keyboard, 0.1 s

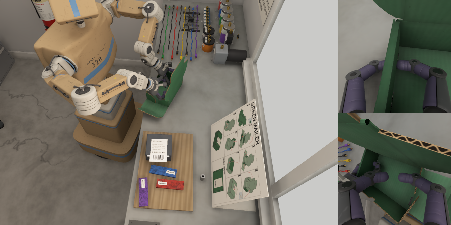R -1 998 786, 55 74 38, -7 49 -87, 15, tips 0 -19 129, 0 13 129. L 62 1095 928, 71 67 -20, -28 0 -96, 6, tips 0 11 127, 0 -12 131. Base. Camera 1101, 1 84 54, 100 -2 0

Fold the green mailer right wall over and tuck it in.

R> a8 r6 s9 k2 e2 j2 z26 thumb 0 0 -1 index 0 2 0 L> r1 i1 q1 j2 x6
